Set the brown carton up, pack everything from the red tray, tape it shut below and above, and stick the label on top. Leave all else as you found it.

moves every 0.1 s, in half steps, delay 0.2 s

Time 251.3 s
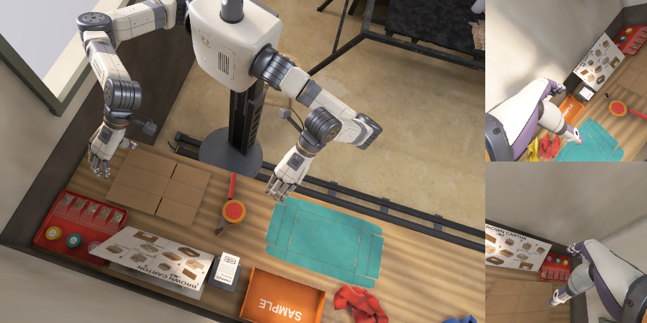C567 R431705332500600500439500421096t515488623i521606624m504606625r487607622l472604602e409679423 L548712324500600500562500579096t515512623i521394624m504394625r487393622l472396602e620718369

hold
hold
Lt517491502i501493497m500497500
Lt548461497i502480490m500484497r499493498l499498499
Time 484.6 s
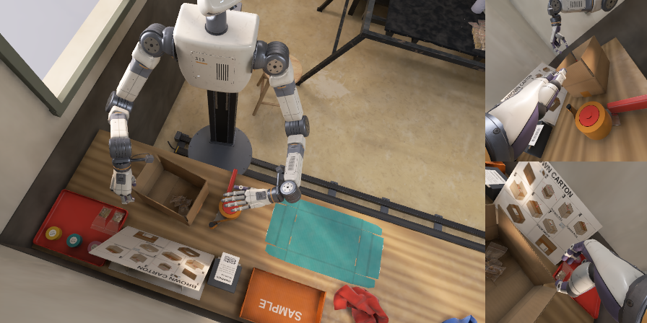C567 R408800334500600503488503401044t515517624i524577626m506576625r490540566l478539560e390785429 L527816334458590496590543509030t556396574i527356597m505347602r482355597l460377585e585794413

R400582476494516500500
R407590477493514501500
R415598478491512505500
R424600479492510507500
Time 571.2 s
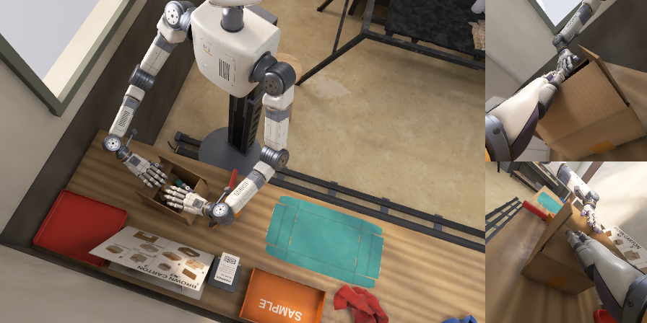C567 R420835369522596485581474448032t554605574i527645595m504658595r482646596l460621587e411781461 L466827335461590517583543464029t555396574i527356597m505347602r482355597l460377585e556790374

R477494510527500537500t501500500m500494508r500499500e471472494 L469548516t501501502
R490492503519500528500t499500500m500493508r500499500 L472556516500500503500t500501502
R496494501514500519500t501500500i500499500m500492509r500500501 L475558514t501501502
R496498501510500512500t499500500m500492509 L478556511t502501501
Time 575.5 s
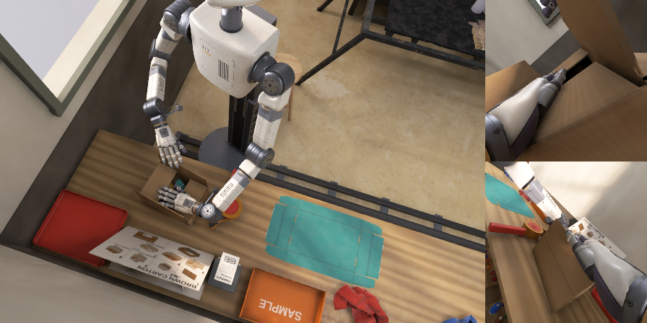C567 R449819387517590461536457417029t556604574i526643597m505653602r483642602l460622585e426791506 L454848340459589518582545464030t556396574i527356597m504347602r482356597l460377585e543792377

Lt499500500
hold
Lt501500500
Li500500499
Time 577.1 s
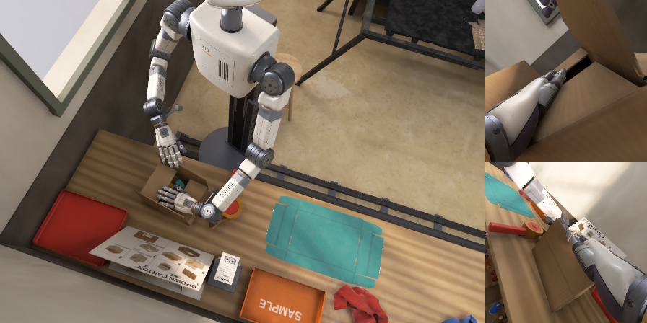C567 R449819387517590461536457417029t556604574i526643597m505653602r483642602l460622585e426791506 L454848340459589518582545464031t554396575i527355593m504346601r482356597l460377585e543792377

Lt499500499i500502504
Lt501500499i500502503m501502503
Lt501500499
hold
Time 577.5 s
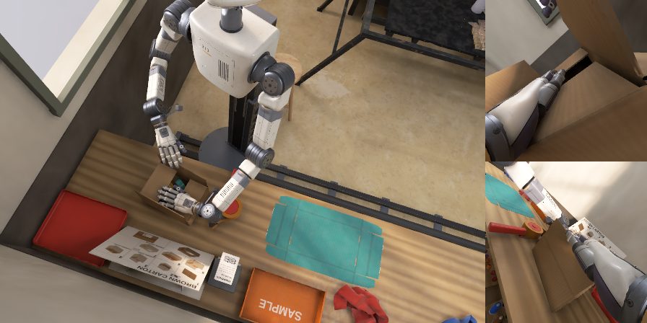C567 R449819387517590461536457417029t556604574i526643597m505653602r483642602l460622585e426791506 L454848340459589518582545464030t552395574i527355595m504346601r482356597l460377585e543792377

hold
Lt499500500m500502502
Lm500503503
R499504498 Li500501501m500502502
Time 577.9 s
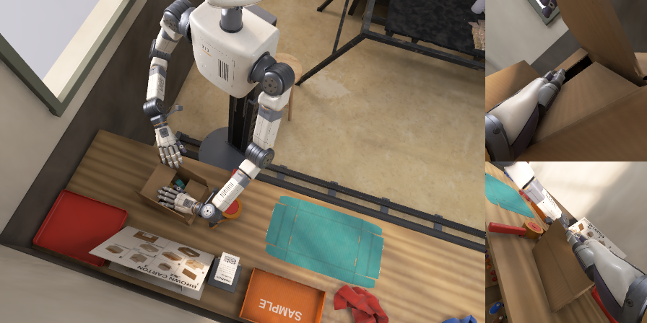C567 R449819387517590461536457417029t556604574i526643597m505653602r483642602l460622585e426791506 L454848340459589518582545464029t552395574i527356596m505346602r482356597l460377585e543792377

R497514497 Lm500503503
R496522493 Lt501500501
R495528488 Lt502501500i500501502
R491528481 Lt500500501
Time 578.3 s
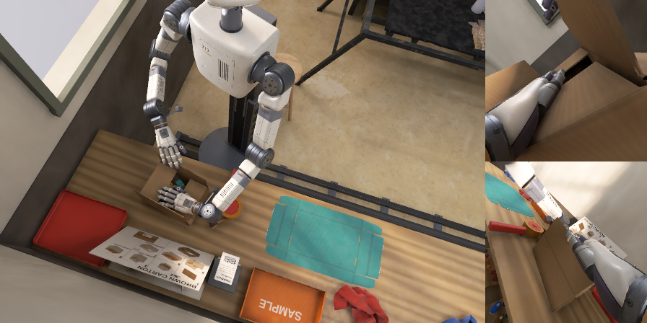C567 R449822386517590461536457417029t556604574i526643597m505653602r483642602l460622585e426791506 L454848340459589518582545464029t552395574i527357597m504346602r482356597l460377585e543792377

R484524472i500501499 Lt499500500
R479524463r500502496 Li500501501
R478530459i499501499r500502497 Li500500499
R478536459i499499501m500499501
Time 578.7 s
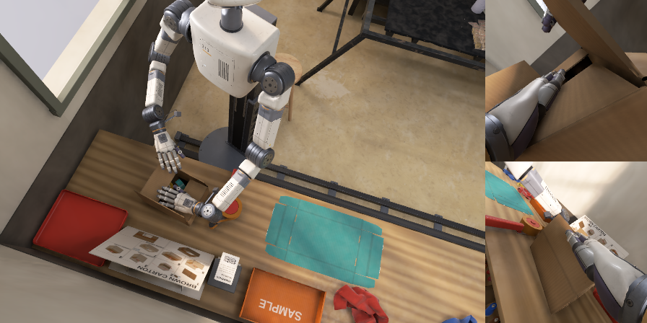C567 R446826380517590459536456418031t556604574i528645595m505653601r483644599l460622585e425791500 L454848340459589518582545464029t551395574i526357597m504347602r482356597l460377585e542792377

R479542460m500499502r500501498 Li501500500
R484542469i498499501r500500498 L500502500
R490536482r500500498 L503494500
R495526491506500500500i498497502r500497502 L519488491
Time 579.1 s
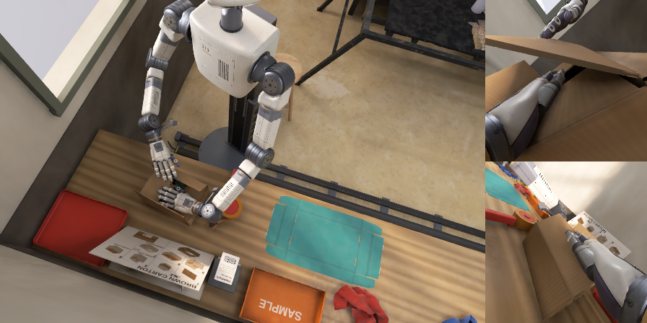C567 R442832372517590459536455418031t556604574i528646594m504654601r482645597l460622585e423792492 L454848340459589518582545464029t551395574i527356597m504347602r482356597l460377585e543792377

Ri498497503r500500498 L549486477500500497500i499500500m501502503
Ri498495504r501500497 L575486462499500496500
Ri498495506r501502495 L591490453498500494500
R500514503i498494506r501502495 L596488449498500494500t500499500m500500499
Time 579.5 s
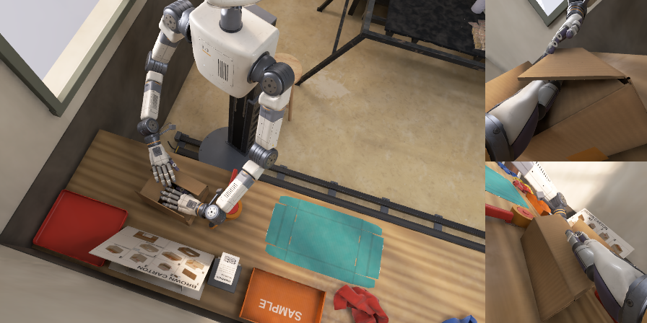C567 R441834371517590460536456417031t556604574i527645594m503654601r481645598l460622585e423792490 L463845336460590517583543464028t551395574i527357597m505348604r482356597l460377585e549791376

R496522498i498493508m502498503r500501499 L597488450t502500500m499498498
R493532492i498494507r500498504 L587474457497500497500t504501500m499499498
R492544488i498494507m503498503r500498504 L570450468499498498500m499499499
R494550490i499496505m503497503 L551424485500492500500
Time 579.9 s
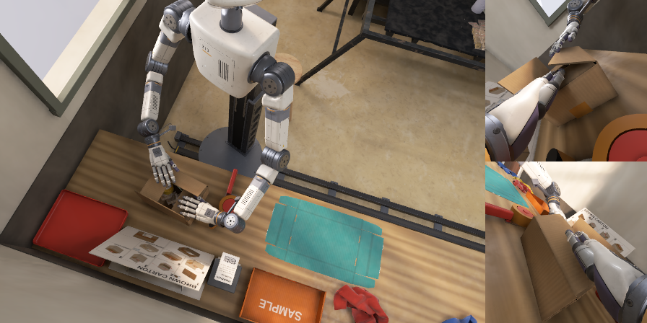C567 R441836369517590459535456418031t556604574i526644595m503656600r482646595l460622585e423792488 L483841326463592516584540463029t553395574i526357597m504347602r482356597l460377585e561789373

R495548494i499495505m503496504 L530404501501484502500m500499499
R497536497 L500404513501472502500
R497522500i500495506 L469420519503458503500
R498514501 L438450517503446503500
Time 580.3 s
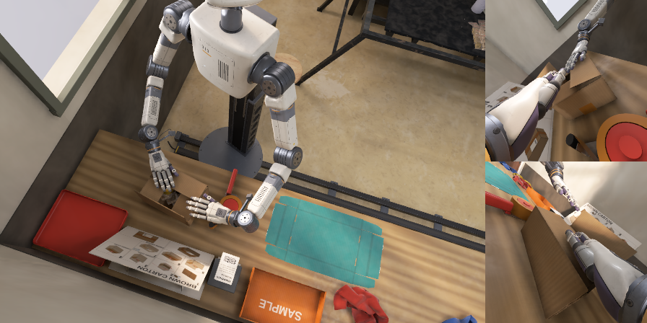C567 R440844367517590460535456417029t556604574i525644596m505652604r482645598l460622585e425793485 L490823325461591511587541474030t555396574i526357597m504346602r482356597l460377585e574788377

Ri501495506m499501499 L412482508501440502500
R498508501m499502498 L408502500498446501500
Ri501495506 L424508497498460501500
Ri501495506 L453504498498474501500
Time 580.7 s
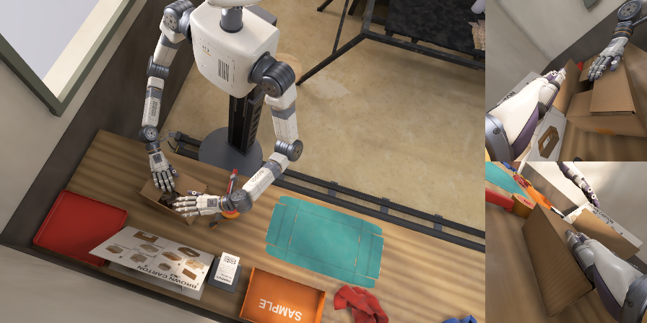C567 R440845367517590460535456417029t556604574i526644596m505652603r482645598l460622585e425793484 L474817327459591495590542511030t555396574i526357597m504346602r482356597l460377585e571793387

L480502499
hold
hold
hold
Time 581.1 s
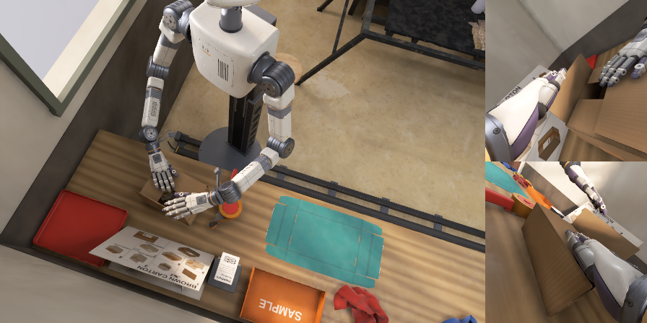C567 R439845367517590460535456417030t556604574i527644597m505653602r482645598l460622585e425793484 L468817326459591490588542521030t555396574i526357597m504346602r482356597l460377585e566796391

Ri500496504
hold
hold
hold
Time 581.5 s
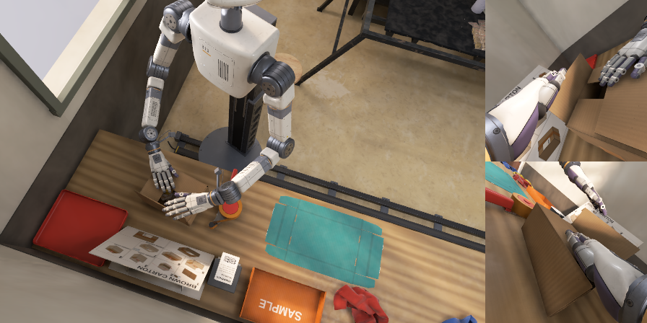C567 R439845367517590460535456417030t556604574i527643597m505653602r482645598l460622585e425793484 L468817326459591490588542520030t555396574i526357597m504346602r482356597l460377585e566796391

hold
Ri501496505
hold
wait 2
Ri500495505
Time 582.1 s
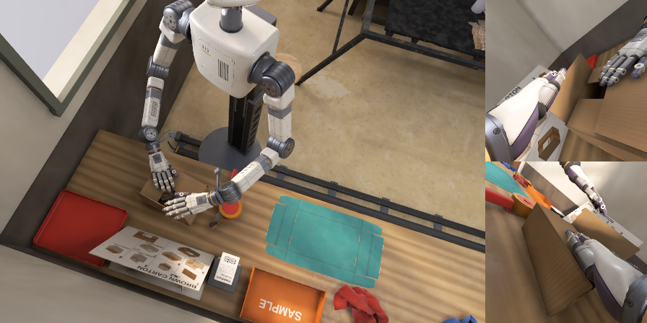C567 R439845367517590460535456417030t556604574i527644597m505653602r482645598l460622585e425793484 L468817326459591490588542520030t555396574i526357597m504346602r482356597l460377585e566796391

hold
hold
Ri500496504
hold
Ri500496503
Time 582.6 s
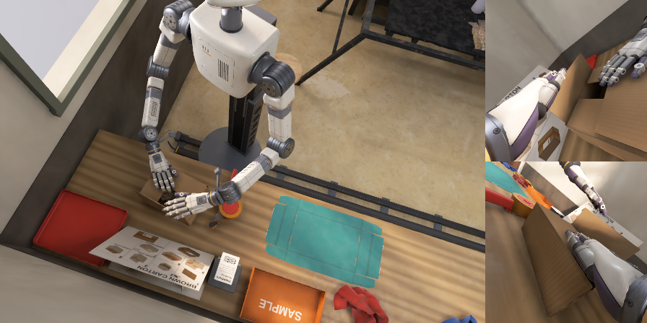C567 R439845367517590460535456417030t556604574i527643597m505653602r482645598l460622585e425793484 L468817326459591490588542520030t555396574i526357597m504346602r482356597l460377585e566796391

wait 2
Ri501497504
Ri501498503
hold
Ri500496505
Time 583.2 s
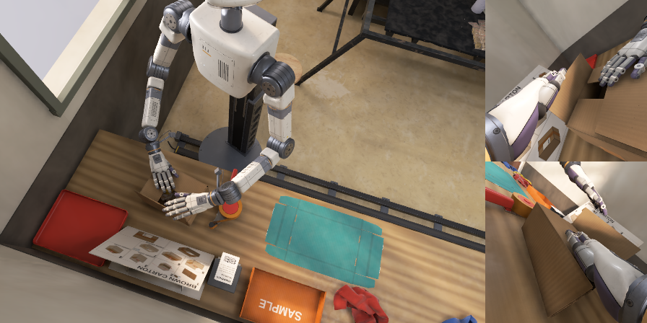C567 R439845367517590460535457417030t556604574i527644596m505653602r482645598l460622585e425793484 L468817326459591490588542520030t555396574i526357597m504346602r482356597l460377585e566796391

hold
hold
Ri500495505
hold
L498510501
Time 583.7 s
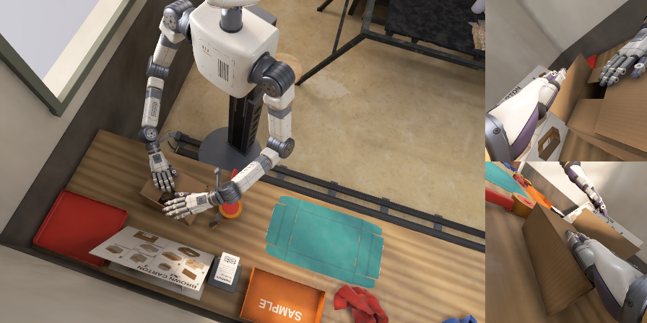C567 R439845367517590460535456417030t556604574i527644597m505653602r482645598l460622585e425793484 L468817326459591490588542520030t555396574i526357597m504346602r482356597l460377585e566796391

L498520501
L500532503
L504538505
L507532515
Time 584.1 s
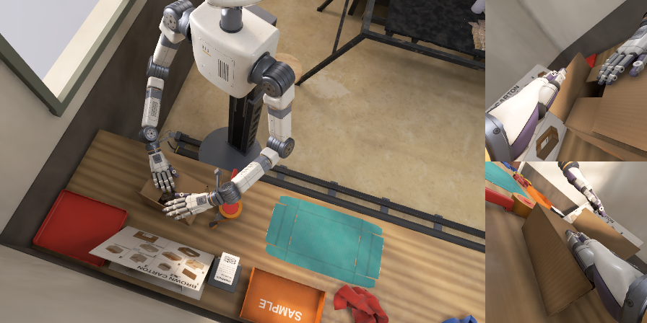C567 R439845367517590460535457417029t556604574i527643597m505653602r482645598l460622585e425793484 L468821326459591490588542520030t555396574i526357597m504346602r482356597l460377585e566796392

R499504508 L515524527
R497502524 L520524538l500502502
R493502541504500502500i501496505 L522528544
R491500550 L524536546m502504505r500499500l500502502
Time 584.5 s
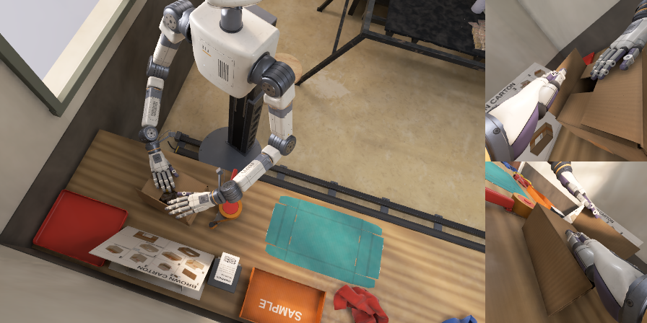C567 R439845369517590460535457417029t556604574i527643597m505653602r482645598l460622585e425793486 L470826331458590489588544520032t555396574i526357597m503343597r482355597l460376584e569797397

R492502549504500502500 L524544543m502505506r500499500l500501500
R495502534 L519550537e514502535
R496504517i500497503 L515552529m501506508r500503503e506502529
R497506505m499499501 L510550521
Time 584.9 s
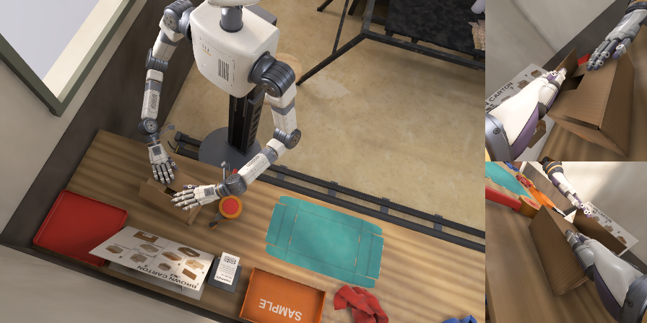C567 R438844378516591461535458416030t556604574i527643598m505654601r482645597l460622585e423792494 L475832340457589488587545520032t555396574i526357597m505342596r482352594l460377585e575797405

L509548516m500507509r500503504
Rm499498502 L508546512m499510511r500502503
L505546509i500499499m499511512r500501501
R497502503i499498503r500499502 L502542506i499498498m499510511l500500501
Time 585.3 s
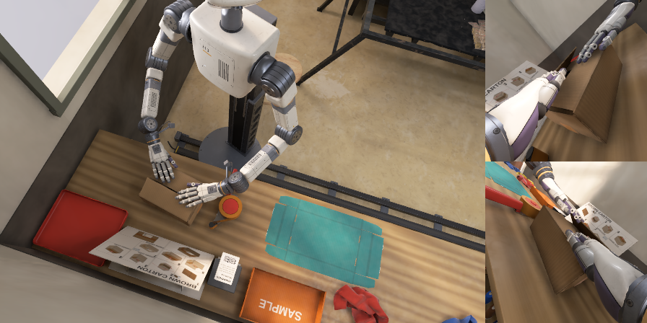C567 R438844378516591461536458417030t556604574i527643598m504654601r482646596l460622585e423791495 L477840344457590489587544520031t555396574i527358599m506343598r482355597l460378585e576797408

R499498498i499498502 L503540503i499497496m499509510
R504488483503506500500m500498502 L501530502i498497496m498510511
R511476464500514500500m501500500r500499500 L500524500i498496496m498511512r501502503
R520480438497524500500i500503496r500500499e558528466 Li498496496l501502502
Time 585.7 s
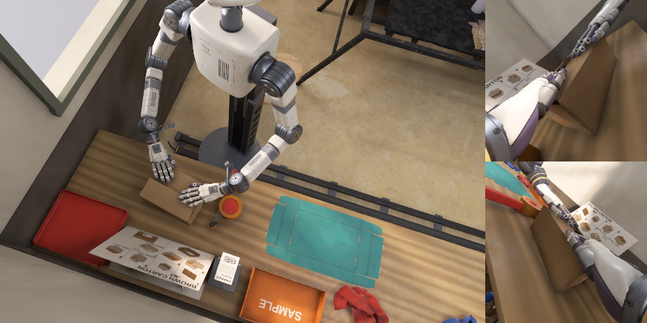C567 R438843378515591462534459416027t556604574i526640602m504652603r482645598l460622585e423792495 L477845345456589488587546520030t555396574i528359599m505343597r482353594l459376583e576797409

R526494420496530498500e590540449 Li498496495m498512513r501503504
R522516434496524498500m500501499r500501499 Li498496494r502505506l501503503
R513532457497516500500i501504495 Lm498513514r502506507l501502503
R503536479500510500500 Li498495493m498514515r502506508
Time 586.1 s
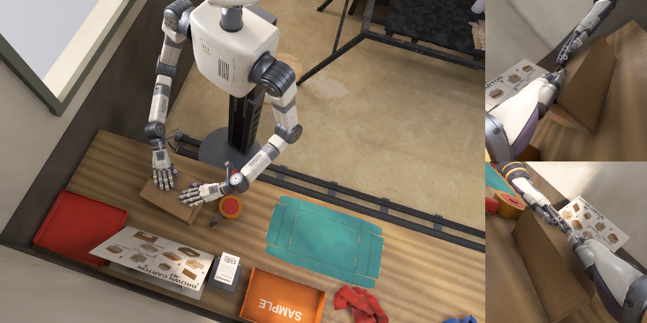C567 R443841364509590457518456412028t556604574i526640601m505653602r482645597l460622585e437798486 L477845345455589488586546519031t555396574i528359600m505343597r482352594l459376583e576797409

R501534492i501501498 Li497494492r502507508
R499528498i500497503 Li498494491m498515515l502503504
R497524497i499497503 Li498494490m499515516r502507508
Ri499496503m500499501 Li498493490m499516516r503507508
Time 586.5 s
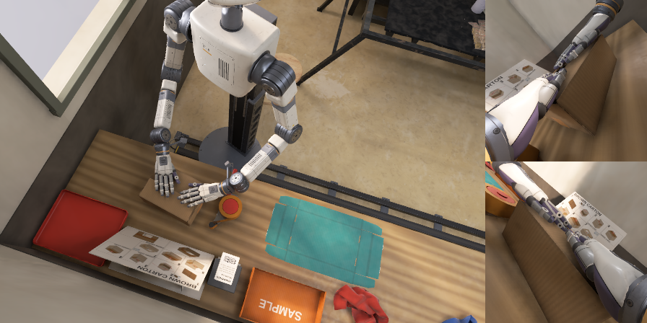C567 R443844362508588454514453413031t556604574i527646594m504654601r482645597l460623585e439798484 L477845345456589488587546519030t555396574i527359601m504344598r481353595l459376584e576797409

Ri499496504 Li497493489m499516516r503507508
R499520498510500502500i499495504 Li497493488m499518518
Rm500499502 L505512493i497492487
Ri499496503 L508500488m499519518l502503503
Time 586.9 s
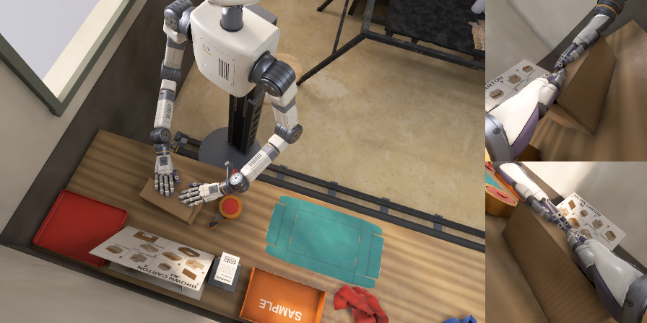C567 R443845361507588453514453413031t556604574i527646594m504654601r482645597l460623585e439798484 L477845345455589488587546519030t555396574i527360601m504344599r481353596l460376584e576797409

L520476480498496491500i497495491r503506506
Rt499500501i500501498m500501499 L536454480486490493500i501504506m497515512r501505504l499499499
Ri500501498m500499500 L555438490468486491500i502504507m498508506r499497497l499498498e537488558
Ri500502499m500499501r500499501 L568430502450482485500i502503507m500494495r498494494l499498498
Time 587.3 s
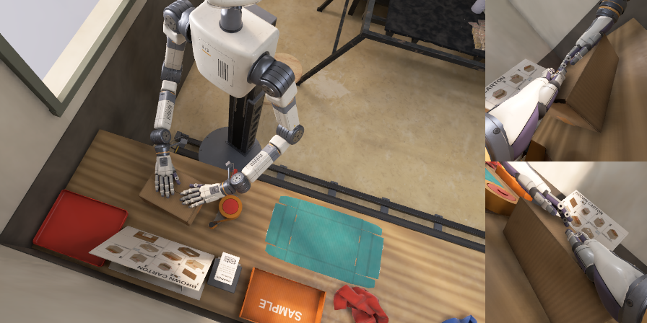C567 R443846361507589455514454412030t557604574i527644595m504655601r482646597l460623585e440799483 L481840342459589483587544520024t555396574i524353589m504361615r485362604l461379587e580796410

Rt499499501i500498504m500499500 L577434518441486477500m501486488
Rt500499502i500497505m500498502 L583444529441496469500m501486488r499497496
Rt498500502i500496505m500497503r500498502 L585462540449506459500m501490491e552454587
L588480553458516454500r499499499e564442571
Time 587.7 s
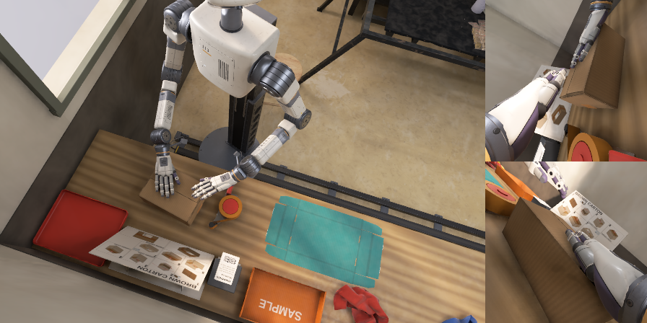C567 R443845361507589455514454412031t556604574i527645595m504655600r482646596l460623585e440799483 L499825345475580445593536511028t556396574i526356596m504351607r483356598l460377585e589790430

R498514501i500496504m500497503 L584500567469528458500m500498498e592422537
Rt499499502m500497503r500499502 L577516574483536465500m500499498e609408498
Ri500497504m500497504 L558522561492532475500m500498498
Rt498499502i500496505m500497504 L539522543498524486500
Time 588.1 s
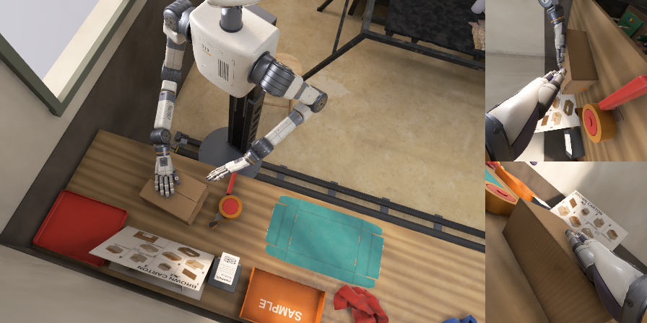C567 R443845361507589455514454412029t556604574i527644596m504653601r482645597l460623585e440798483 L517823358486570430599507487030t555396574i526356596m504346602r482355597l460377585e607774439

Rr500499500 L518514521500514494500
Ri500497504m500498503r500499500
Rt498500502m500498502 Lm500501501
Ri500498502r500499501 Lm500501501
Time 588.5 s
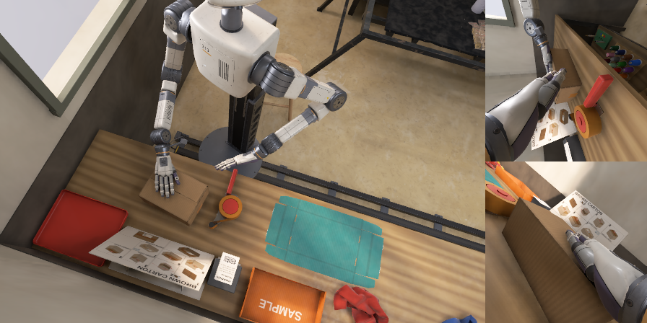C567 R443845361507589455514454412029t555604574i527643598m505653603r482644598l460623585e440798483 L522826365482570431597500475031t556396574i526356596m504345600r482355597l460377585e617765434

Ri500498502r500500501 L499502498m500501501
Rt499500501m500499501r500501500 Lm500501501
hold
Rt500499501 L499502496
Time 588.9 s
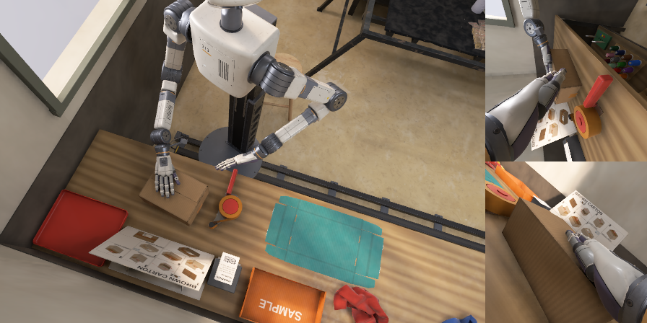C567 R443845361507589455514454412029t555604575i527643597m504653602r482645597l460623585e440798483 L522826365482570431597500475030t556396574i526356596m504346602r482355597l460377585e617765434

Rt501499501r500500499
Rt500499502r500499500
Ri499498502 L499502498
hold
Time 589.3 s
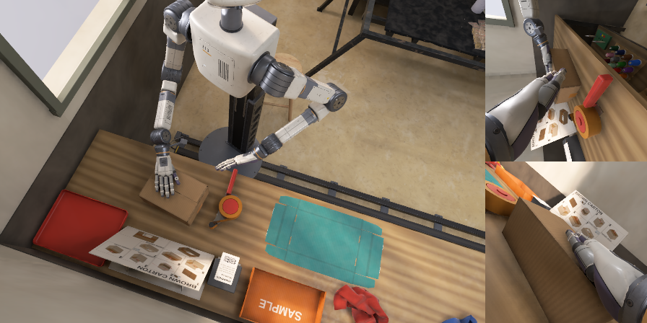C567 R443845361507589455514454412029t556604574i527643597m505653602r482645597l460623585e440798483 L522826364482570431597500475030t556396574i526356596m504347602r482355597l460377585e617765434

Rt501499501 Lt502501501i500502502
Lt517517510i499509510m500505505r500502502
Lt522545528i497521519m500516513r502510510l501503503
Rm499498502r500499501 Lt504574543i495529522m500530519r504521517l505508509
Rr500499502 Lt463591542i496528518m500540518r505530520l509514514
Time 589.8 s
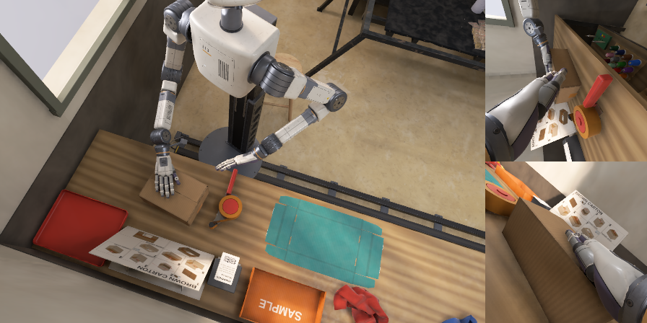C567 R443845361507589455514454412030t556604574i527643597m505653602r482645597l460623585e440798483 L522826364482570431597500475034t564404580i526361602m504349605r482356598l460377585e617765434

Lt441578524i497520510m500531510r503522513l510515513
Lt450548507r502517508
Rt500498502r500500501 Lt474522498r501510503l503506504
Lt491508498
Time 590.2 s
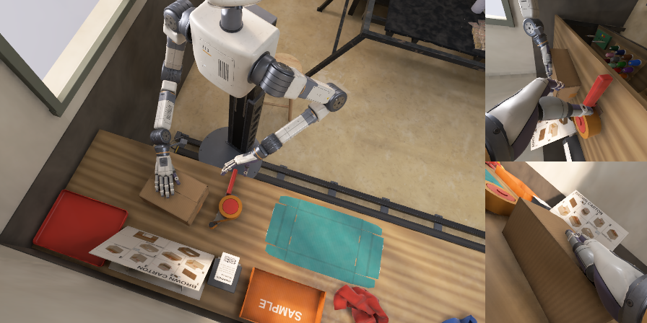C567 R443845361507589455514454412029t556604574i527643597m504653602r482645598l460623585e440798483 L522826364482570431597500475093t532499626i521392623m504391625r487385619l470392600e617765434

Rr500500499 Lt496503499
Rt499499501r500498502 L499502498t498488501i500517502m500513501r500512500l501508504
Rt501499501r500499501 L496506498t499484501m500513500r500512500
Rt500499501r500500501 L492512499m500512500r500512500l501507504
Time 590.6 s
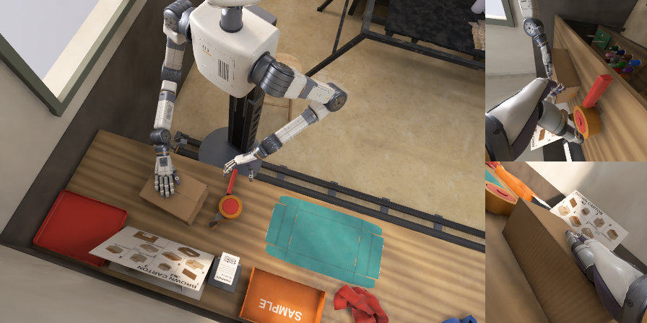C567 R443845361507589455514454412030t555603574i527643597m504653602r482645597l460623585e440798483 L522826364482570431597500475096t516512623i521395624m504393625r488393621l471396602e617765434

L489516499t500490500i500510500m500512500r500512500l501507503
Rr500500499 L489520499t500487500i500510499m500512500r500512500l501514503
Rt501499502r500500499 L489520499t500487500i500510499m500512500r500512500l500508503
Rt502499502i499498502r500500499 L487520500t500495500i500504500m500511500r500511500l500508501
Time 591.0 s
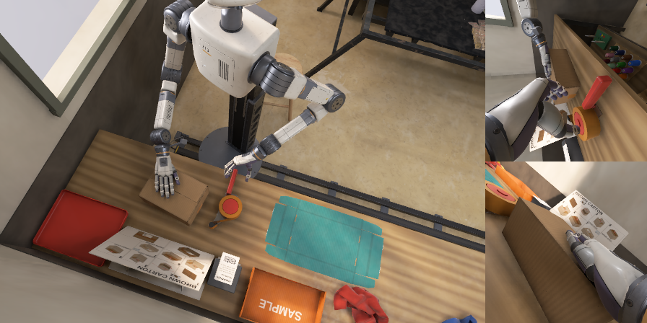C567 R443845361507589455514455412030t555603574i527643597m504653602r482645597l460623585e440798483 L520829365482570431597500475067t515494624i521414626m504410625r488410622l472406607e615768434

Rt500500502m499498503r500499500 L487520500t500497500i500504500m500505500r500505500l500505500
Rt500499501r500500501 L487518498t500498500m500504500r500504500l500504500
Rt500499501m500498503 L486518499t500491499i500506500l500504500
Rm500499502 L486520499500498500500t500498500i500501500l500503500
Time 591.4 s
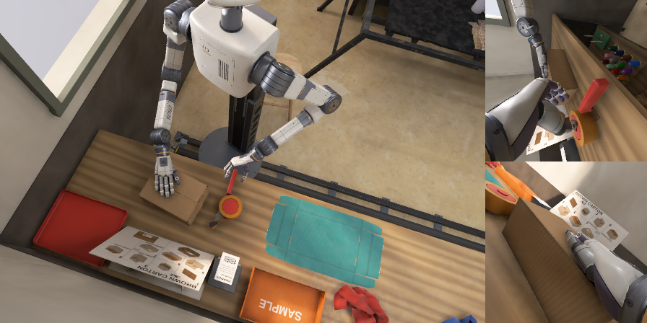C567 R443845361507589455514455412030t555604575i527643597m504653602r482645597l460623585e440799483 L518833365482570431597500475049t515485625i521422625m504422625r488422622l473418609e612771434

Rt500500502r500499500 L489520499t500490498i500506499m500504499
Rt500499502m500497503r500501498 L490520501t500503500i500498500m499500500
Ri499498503m500495506r500500499 L490522501
Rt501499501m500499501r500500501 L493526498
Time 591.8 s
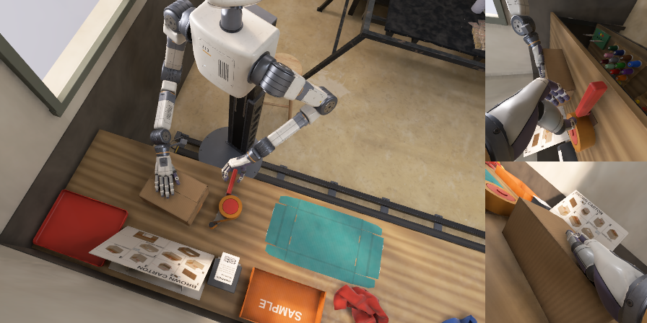C567 R443845361507589455514454412030t556604574i527643597m504654602r482645597l460623585e440798483 L516837365483570431597500476037t515478624i521427625m504425625r488423622l473421609e609774434

L497528497
Rt500500501r500499501 L499530498
Rt501499501i500499501r500500499 L499530498
Rm500499500r500501498 L499528498
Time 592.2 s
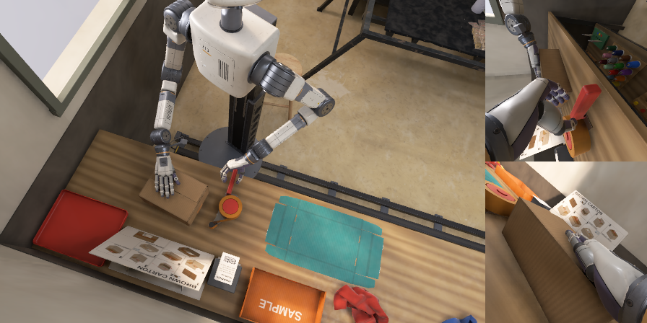C567 R443845361507589455514454412029t556604574i527643598m504653603r482646597l460623585e440798483 L514843365483570431597500476044t515483624i521424625m504423625r488423622l473421609e607776433

Ri500499500m500500499r500501499 L500526500
Rm500500499r500501498 L499520498
Rm500500498 L499516498
Ri499499502m499500498r500500499 L500510500
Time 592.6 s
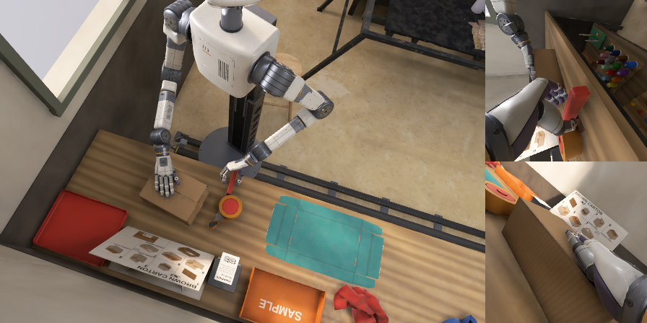C567 R443845361507589455514454412029t556604574i527643597m505653603r483645598l460623585e440798483 L514848365483570431597500476044t515483624i521424625m504423625r488423622l473421609e607777431

Ri499500501m499500498r500501497 L500504500
Rm499500497
Rm499501496r499501497 Lt500495500i500505500m500505500r500505500l500504500
Rm499498499r499501496
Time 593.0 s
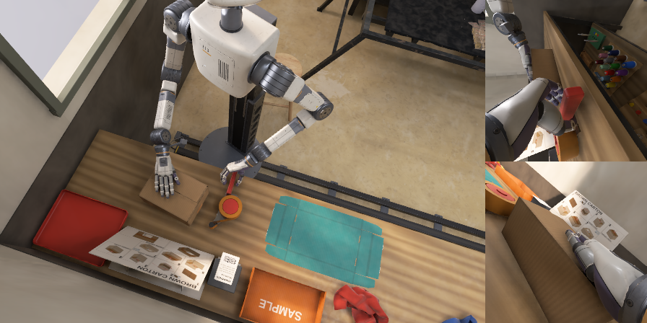C567 R443845361507589455514454412029t556604574i526643597m505653603r483644599l460623585e440798483 L514850365483570431597500476044t515483624i521424625m504423625r488423622l473421609e606778430

Ri500499500m500501497r499501496 Li500505500m501505500r500505500l500504500
Ri500499500m500501501r499502496 Lt500497500i500505500m500505500r500505500l500504500
Ri500498502m501505496r500501498 Lt500497500i500505500m500505500r500505500l500504500
Rt500499502m501500502r500500502 Lt500497500i500505500m500505500r500505500l500504500
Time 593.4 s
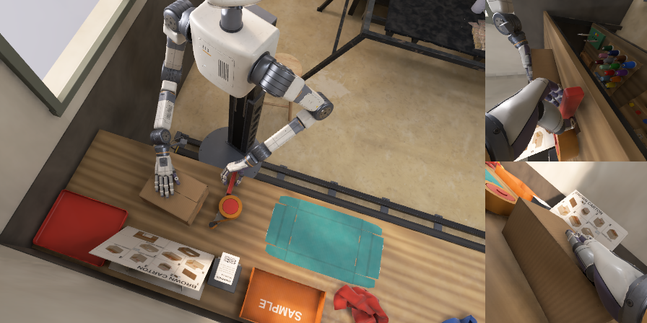C567 R443845361507589455514455412030t556604574i526644596m504653599r482645595l460623585e440799483 L514850365483570431597500476035t515478624i521429625m504429625r488428622l472425609e606778430

Ri500498503m500498503r501498504 Lt500497500i500505500m500505500r500505500l500505500
Rm500497504 Lt500497500i500505500m500505500r500505500l500505500
Rt501498501i501497504 Lt500496500i500505500m500505500r500505500l500505500
Rr500499501 Li500505500m500505500r500505500l500505500
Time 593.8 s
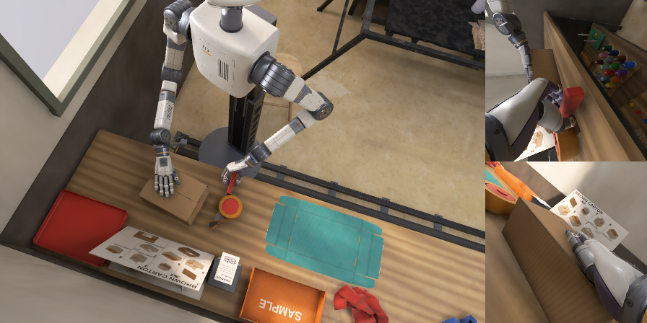C567 R443845361507589455514455412031t556604574i526645595m504655600r482646596l460623585e440799483 L514850365483570431597500476026t515475624i521435625m504435625r488434622l472431609e606778430

Rt500499501i501496504m500498502 Lt499501500i500505500m500505500r500505500l500506500
Rt502499501 Lt500499500i500501500m500501500r500506500l500507500
Rt504498501r500499501 Lt501483495i500507497m500503498r500502499
Rt502499501m499498502 Lt503466487i500514494m501506496r500504499
